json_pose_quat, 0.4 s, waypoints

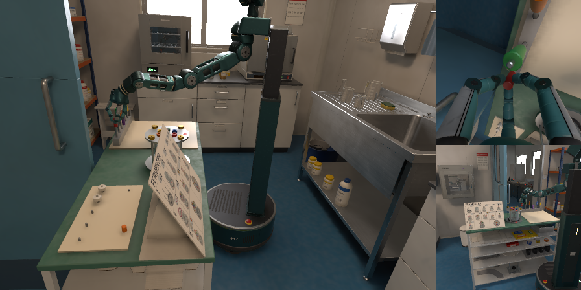R 659 389 145, 23 15 -96, -97 -1 -23, 14, tips 0 -14 152, 14 8 152, -13 8 152. Base. Camera -42 1621 655, 12 -90 -43, -99 -16 5
{"arm": {"position": [0.659, 0.389, 0.145], "rotation": [0.136, -0.711, 0.690, -0.029], "gripper": 0.014, "thumb": [0.000, -0.014, 0.152], "index": [0.014, 0.008, 0.152], "middle": [-0.013, 0.008, 0.152]}, "base": [0.000, 0.000, 0.000]}

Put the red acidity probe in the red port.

{"arm": {"position": [0.659, 0.389, 0.189], "rotation": [0.136, -0.710, 0.690, -0.029], "gripper": 0.000, "thumb": [0.000, -0.004, 0.147], "index": [0.001, 0.000, 0.144], "middle": [0.001, 0.000, 0.143]}}
